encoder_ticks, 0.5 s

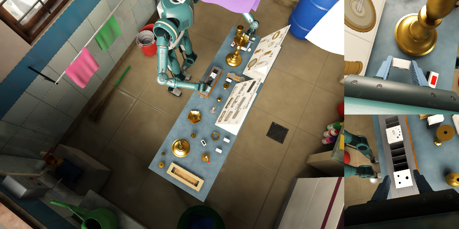R joints 28 53 -42 88 -91 71 -75, 436 -267 845, 1 53 -85, 100 -2 0, 56. L joints 68 35 -96 49 -58 59 -91, 563 232 829, 1 -50 -87, -100 -1 -1, 44. Torso joints 469. Base. Camera 641 -1022 2437, -20 24 -95, 87 49 -6
2362,2654,1574,3047,1011,2857,1199,56,2817,2444,961,2605,1383,2723,1017,44,469,0,0,2048

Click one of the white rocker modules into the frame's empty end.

2385,2688,1590,3105,1031,2893,1247,56,2983,2583,900,2877,1333,2672,1341,38,468,0,0,2048
